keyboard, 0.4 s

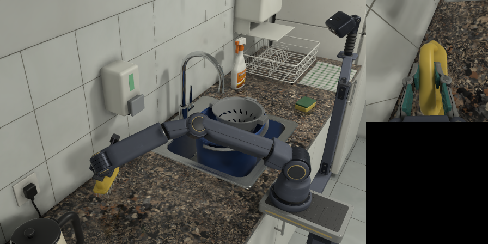R -270 841 1064, -15 67 73, 93 35 -13, 25. Camera 1877, 0 53 85, 100 1 0

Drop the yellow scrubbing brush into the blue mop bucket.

> d3 r8 x23
